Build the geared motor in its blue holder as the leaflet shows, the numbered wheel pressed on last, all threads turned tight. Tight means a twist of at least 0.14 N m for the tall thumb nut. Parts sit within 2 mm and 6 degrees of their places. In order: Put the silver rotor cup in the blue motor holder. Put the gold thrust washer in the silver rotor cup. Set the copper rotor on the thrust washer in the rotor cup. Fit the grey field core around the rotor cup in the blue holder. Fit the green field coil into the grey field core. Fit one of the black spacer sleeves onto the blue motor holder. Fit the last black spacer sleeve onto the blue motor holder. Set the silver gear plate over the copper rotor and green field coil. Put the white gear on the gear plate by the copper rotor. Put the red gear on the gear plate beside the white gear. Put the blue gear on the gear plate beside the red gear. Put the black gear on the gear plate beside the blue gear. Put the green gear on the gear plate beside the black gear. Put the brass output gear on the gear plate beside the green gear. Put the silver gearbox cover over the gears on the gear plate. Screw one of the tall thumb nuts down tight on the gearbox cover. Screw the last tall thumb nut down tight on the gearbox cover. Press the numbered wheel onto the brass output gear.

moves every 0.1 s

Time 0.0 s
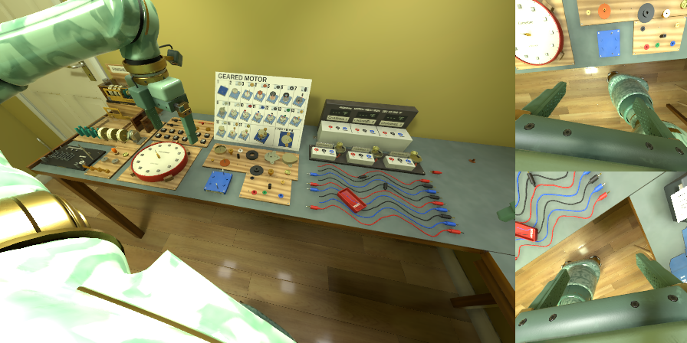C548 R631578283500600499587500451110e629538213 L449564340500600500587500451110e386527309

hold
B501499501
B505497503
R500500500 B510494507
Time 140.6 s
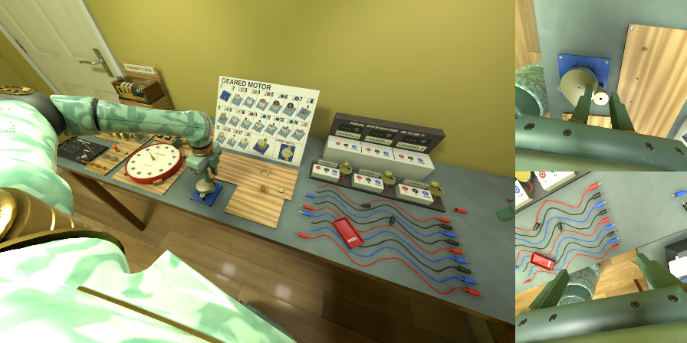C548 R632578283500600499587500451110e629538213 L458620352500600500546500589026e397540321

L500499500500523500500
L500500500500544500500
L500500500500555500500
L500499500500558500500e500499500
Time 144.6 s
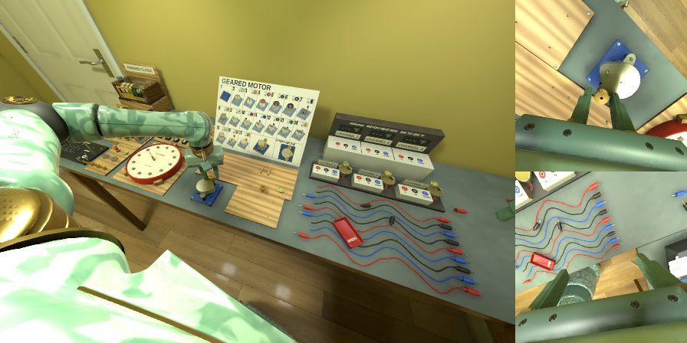C548 R632578283500600499587500451110e629538213 L458621353500600501403501478029e396544320

L499500499500442500500e501497501
L499499500500442500500
L500499500500443500500
L500500499500443500500
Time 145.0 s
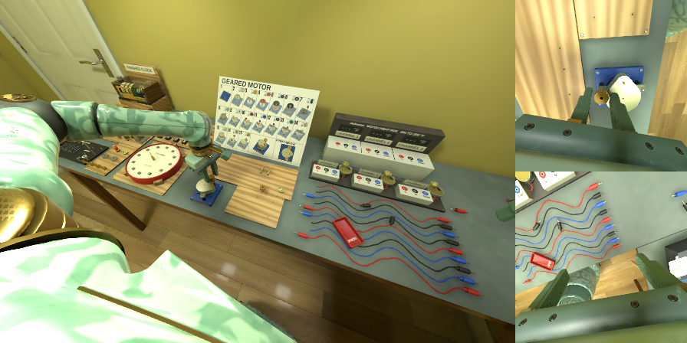C548 R632578283500600499587500451110e629538213 L458621353500600501450501414029e396543320

L500500499500442500500
L500500500500442500500e502496502
L500499500499443500500
L500499500500443500500
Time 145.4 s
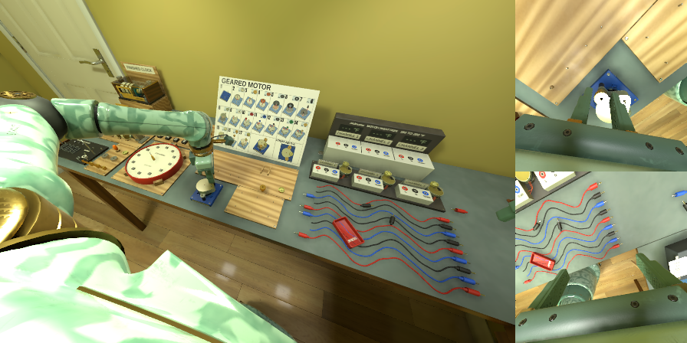C548 R632578283500600499587500451110e629538213 L458621353500600500529500404029e397542321

L500499499500443500500
L500500499500443500500
L500500500500443500500
L500500500500442500500
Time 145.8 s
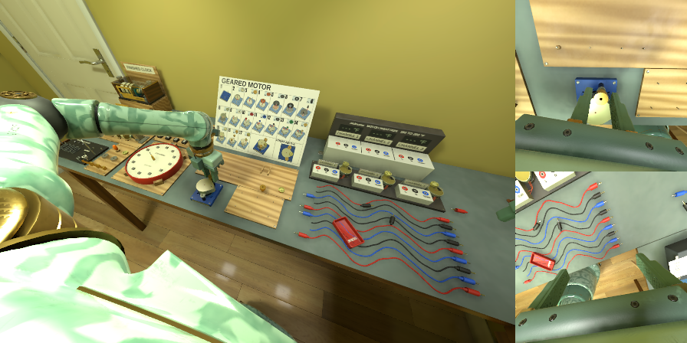C548 R632578283500600499587500451110e629538213 L458621353500600501590501456029e397542321

L500499499500442500500e501496501
L499499499500442500500
L500499500500443500500
L500500500500443499500
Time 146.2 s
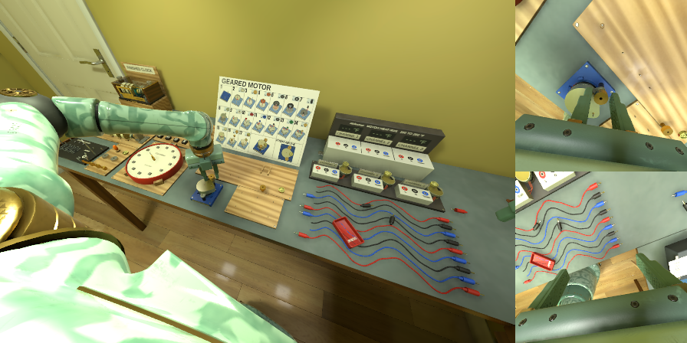C548 R632578283500600499587500451110e629538213 L458621353500600500593500536029e397541321

L500500500500442499500
L499500499500445500500
L499500499500460500500
L500500499500476500500
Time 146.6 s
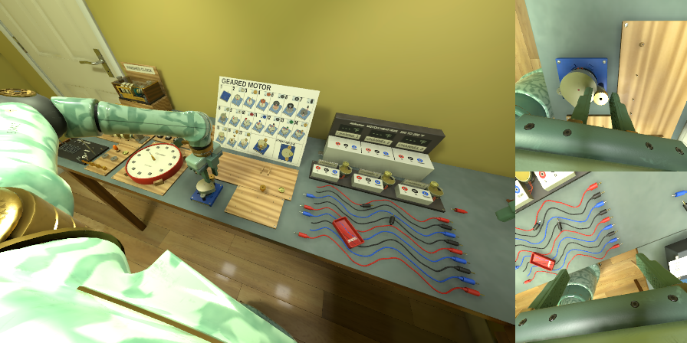C548 R632578283500600499587500451110e629538213 L458621353500600500551499586029e397541321

L500500500500490500500
hold
hold
L500499499500500500500
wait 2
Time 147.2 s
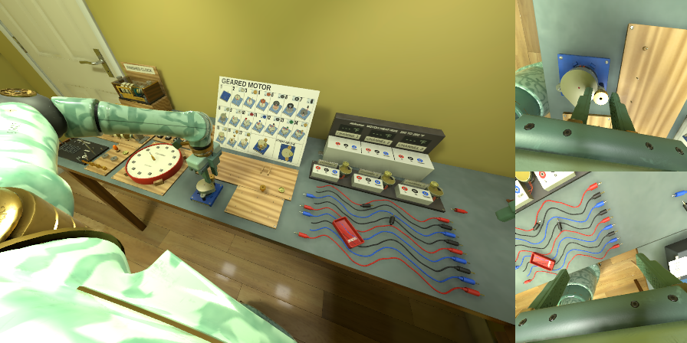C548 R632578283500600499587500451110e629538213 L458621352500600500546500589029e397541321

L500500500500523500471e501497501
L500500500500546500500
L500499500500557500500
L500499500500557500500
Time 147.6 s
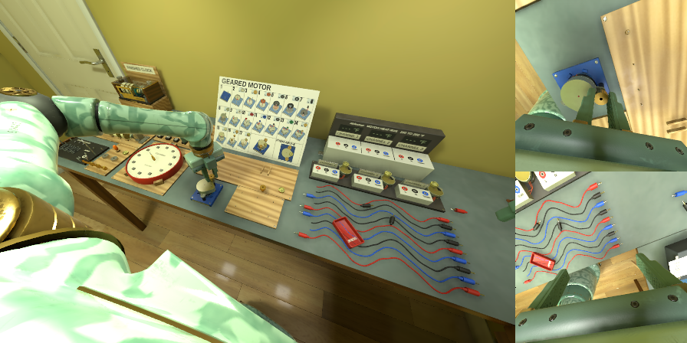C548 R632578283500600499587500451110e629538213 L458621352500600500584500554020e398541321

L500499500500557500500
L500499500500555500500
L500499500500542500500
L500499500500528499500
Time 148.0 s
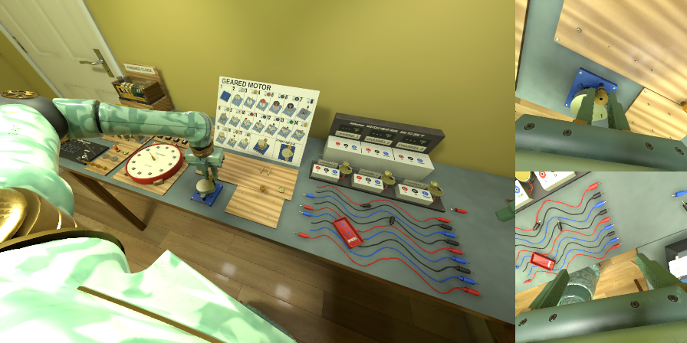C548 R632578283500600499587500451110e629538213 L458621352500600500599500484020e397542321

L500499500500520499500
L500499500500519500500
L500499500500519500500
L500499500500522500500e501498501
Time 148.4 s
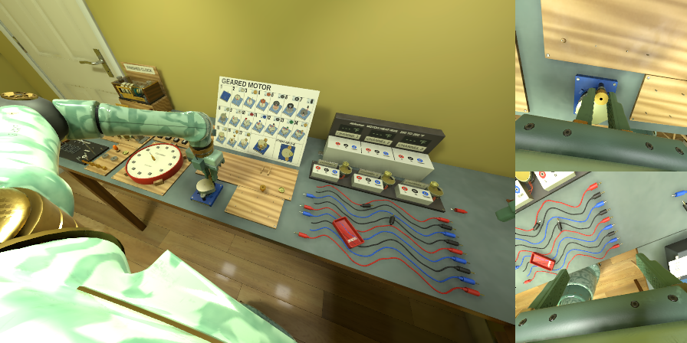C548 R632578283500600499587500451110e629538213 L458621352500600500590500457020e397543321

L500499500500534500500
L500499500500548500500
L500499500500555500500
L500499500500557500500
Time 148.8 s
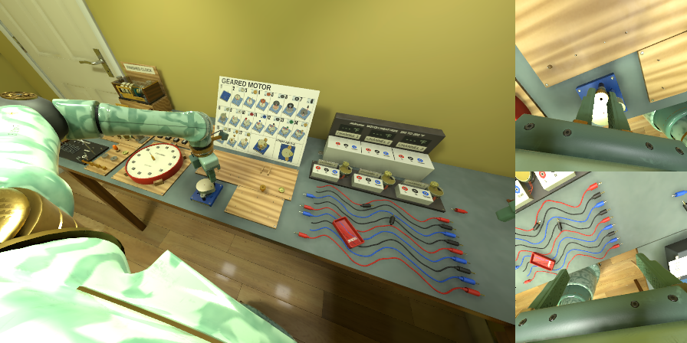C548 R632578283500600499587500451110e629538213 L458621352500600500549500413020e397543321

L500499500500558500500
L500499500500558500500e500499500
L500499500500557499500
L500499500500555499500
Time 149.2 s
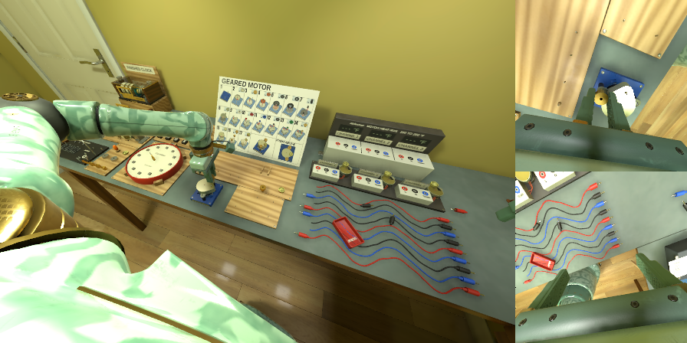C548 R632578283500600499587500451110e629538213 L458621353500600500469500405020e397543321

L500499500501542500500
L500499500501528500500
L500499500501521500500
L500499500500496500500
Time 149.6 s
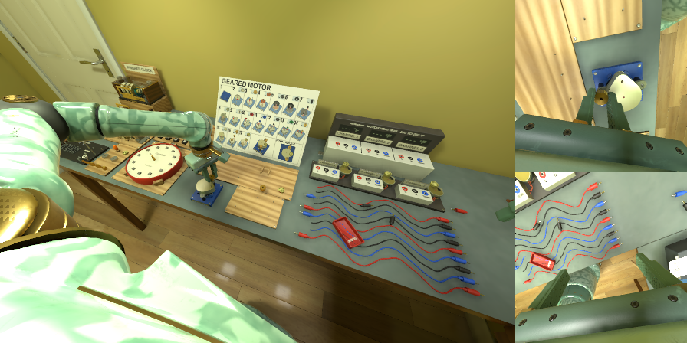C548 R632578283500600499587500451110e629538213 L458621352500600500429500430020e397544320

hold
hold
hold
hold
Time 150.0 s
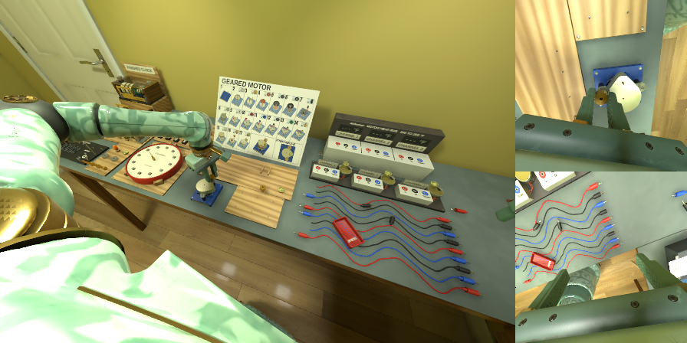C548 R632578283500600499587500451110e629538213 L458621352500600500437500423020e397544320

L500499500500519500500
L500499500500536500500
L500499500500534500500
L500499500500522500500
